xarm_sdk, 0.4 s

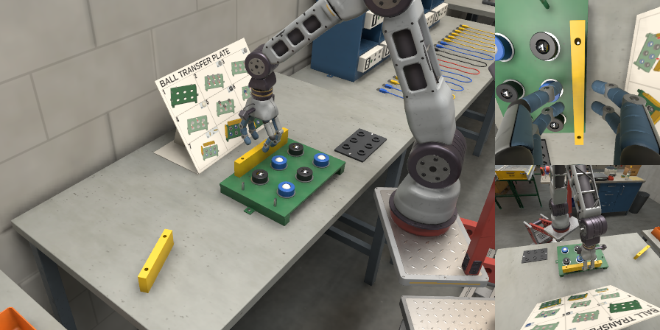R 734 -200 104, 0 0 -100, 80 -60 0, 44, tips 18 -30 146, 18 30 146, -18 30 146, -18 -30 146. Base. Camera 751 1018 892, 1 -81 -58, -100 -2 1
arm.set_servo_cartesian([733.8, -199.9, 104.1, -179.9, -0.1, 53.1])
arm.set_gripper_position(294)
arm.move_thumb(18.3, -29.9, 146.4)
arm.move_index(18.4, 29.7, 146.4)
arm.move_middle(-18.4, 30.1, 146.1)
arm.move_ring(-18.4, -29.6, 146.2)
base.move(0.0, 0.0, 0.0)

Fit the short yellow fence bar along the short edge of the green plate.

arm.set_servo_cartesian([778.3, -128.2, 116.1, -179.8, 0.1, 57.9])
arm.set_gripper_position(296)
arm.move_thumb(18.3, -29.4, 146.5)
arm.move_index(18.4, 29.6, 146.7)
arm.move_middle(-18.4, 30.2, 146.1)
arm.move_ring(-18.4, -29.7, 146.1)
base.move(-0.1, -0.1, 0.0)
